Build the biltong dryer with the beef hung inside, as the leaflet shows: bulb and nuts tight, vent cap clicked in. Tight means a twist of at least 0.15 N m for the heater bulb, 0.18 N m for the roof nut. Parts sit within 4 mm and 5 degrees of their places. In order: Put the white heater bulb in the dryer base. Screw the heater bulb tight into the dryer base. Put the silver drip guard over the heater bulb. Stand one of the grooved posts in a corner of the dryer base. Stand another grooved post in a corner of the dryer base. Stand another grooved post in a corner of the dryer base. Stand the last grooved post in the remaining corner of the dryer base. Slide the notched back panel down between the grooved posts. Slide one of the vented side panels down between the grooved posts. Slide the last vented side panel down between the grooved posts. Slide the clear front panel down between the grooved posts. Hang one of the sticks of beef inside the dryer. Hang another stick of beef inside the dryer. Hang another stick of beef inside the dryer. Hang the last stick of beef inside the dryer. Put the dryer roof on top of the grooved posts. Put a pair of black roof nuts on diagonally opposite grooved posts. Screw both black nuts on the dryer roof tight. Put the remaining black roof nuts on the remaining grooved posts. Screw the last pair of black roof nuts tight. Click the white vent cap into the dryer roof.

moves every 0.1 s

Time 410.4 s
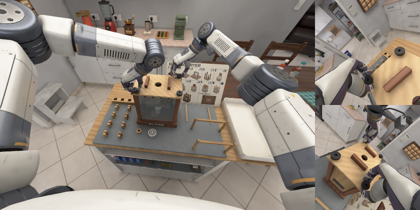C549 R528596385500600500400500493024t515526625i524564626m507564626r490540566l478539559e573555313 L471596358500600500596500473024t515473625i524434626m506434626r491460566l479461559e424524321 E506550

R501500500500512500500t501510497i499496498m499496498r500500499 L500500500500511500500t500496499i499502500m500502499
R501500500500523500500t503521494i498490497m499490496r500500497l501501498 L500500500500522500500t501485496i499506498m500507497r499500498l500500498
R500500500500535500500t504529489i498485495m499486494 L500500500500534500500t502474491i498510496m500511495r500500497e479492490
R500500499500544500500t503522493i498488496m500490496r500500497l501501497 L500500499500544500500t501473490i498511496m500512495l501500497
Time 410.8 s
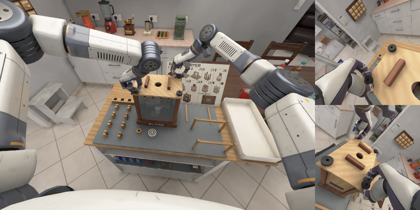C550 R529596385501600500402501521020t514529624i524564625m506563625r490540563l479540558e584557310 L471596358500600500586500448020t516471624i524436625m506436625r490460564l479461558e419522319 E506550

R500500499501546501500t503518495i499489497m500492497r500500497 L500500500500547500500t501476492r500500497
R499500500501534501500t503521493i498488496m500490496l500500498 L499499500500534500500t500482494i499508497m500510496r500500497l501499498
Rt504523492m499489495r500500497l500500498 L499499500500516500500t500480494i499509498m500511496l500500498
Rt504521493m499490496l500500498 Lt499478492i499510497r500500497l500500498
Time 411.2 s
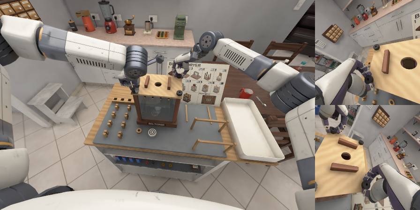C549 R529596386500600501421500561019t513529624i524563625m506563625r490540560l479540555e595556305 L471596358499600500554500416020t518471624i524436625m506436625r490460561l479460555e409522315 E506550

Rt504517495i498491498m500492497r500501497l500501498 Lt498476491i498512496m499512495l500500498
Rt504515496i498492498m500493498l500501498 Lt498477492i498511496r500499497l500499498
Rr500501498l500501498 Lm499511495l500499498
Rt503514496m500493497l500501498 Lt498478492l500499498
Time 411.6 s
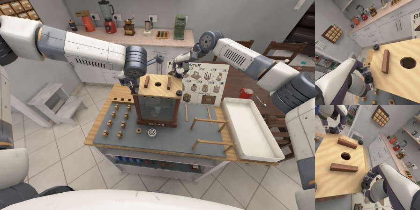C549 R528596385500600501421500561020t514528624i524563626m506563625r490541558l478541553e595555305 L471596358499600500554500416019t517471624i523436625m506436625r491459558l479460553e409522315 E506550

R500500500t503514496i499492497m500494497r499501499 L499499500r499499499
Rt503513496
Ri499493498r500501499 Lt497477492i499511497r499499499l500499499
Rt503515496i498492498r500502499
Rt503517495i498491497m500493497
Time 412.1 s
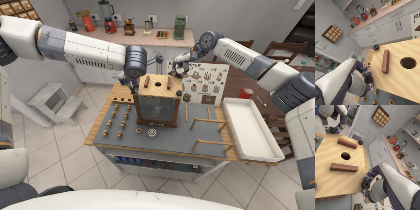C549 R528596385500600501421500561020t514528624i524563625m506563625r490542556l478542551e595556305 L471596357499600500554500416019t517471624i524436625m505436625r490458556l478458551e408522314 E506550

Rt503518495
Rr500498503 Lt497478493i498510497m501510496r500499499
hold
Rr500498503
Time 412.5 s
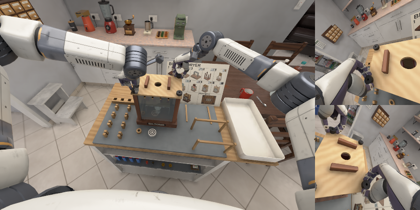C549 R528596385500600501421500561020t514528624i524563625m506563625r490541558l478542551e595556305 L471596357499600500554500416020t516471624i524436625m506436625r490457556l478458551e408522314 E506550

Rr500498503 Lt496479493i499509497
Rr500498502 Lt496480493m500510496
Rr500497502 Li499508497m499509496
Li498507498
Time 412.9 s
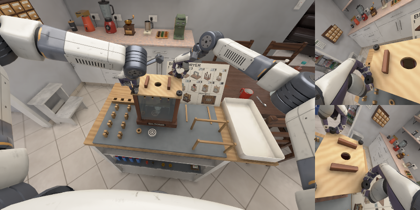C549 R528596385500600501421500561020t514528624i524563625m506563625r490539561l478542551e595556305 L471596358499600500554500416020t515471624i524437625m506436625r490457556l478458551e408522314 E506550

hold
hold
Li499509497m500510496
hold
hold
Lt498479493r500502504
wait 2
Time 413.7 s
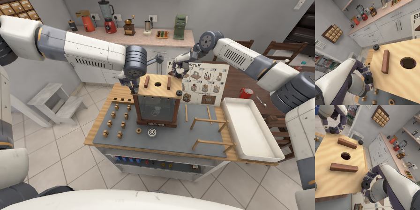C549 R528596385500600501421500561020t514528624i524563625m506563625r490538561l478542551e594556305 L471596358499600500554500416019t515471624i524437625m505436625r490459558l478458551e408522315 E506550

Lr500502503
Lr500502502
Lr500503502
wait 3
R500500500500508500500 L499499500500505500500
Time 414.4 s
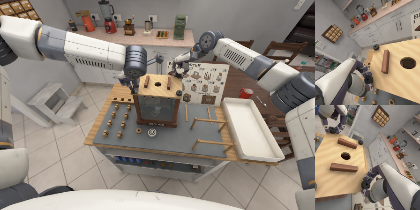C549 R528596385500600501421500561020t514528624i524563625m506563625r490538561l478542551e595556305 L471596358499600500554500416019t515471624i524437625m505436625r490463562l478458551e408522315 E506550

R500500500500520500500e507489496 L499499500500513500500e487497493
R500500500500531500500 L498499500500521499500
R499499499500535500500 L498499500500524499500
R499499500500537500500 L498499500500525500500
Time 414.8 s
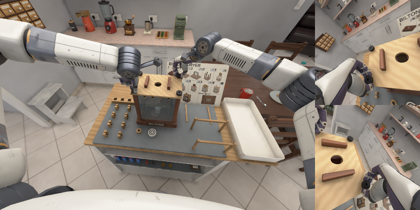C549 R528596386500600500446500584020t514529624i524564625m506563625r490538561l478542551e597551304 L471596358500600499534499406020t515471624i524437625m505436625r490463562l478458551e403522312 E506550

R499500500500536500500 L499499500501524500500
R499500500500536500500 L499499500501524500500e479502487
R500500500500536500500 L499499500500524499500
R500499500500530500500 L498499500500520500500
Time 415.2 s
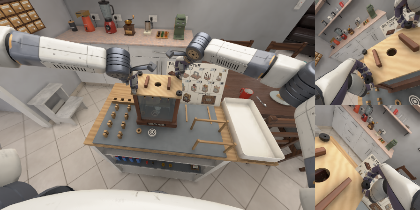C549 R528596385500600500490500600020t512529624i524563625m507564625r490538561l478542551e594547306 L471596358500600500504500400019t517471624i524437625m505436625r490463562l478458551e395524308 E506550

R500499501500517500500
hold
hold
L500499500500501500500
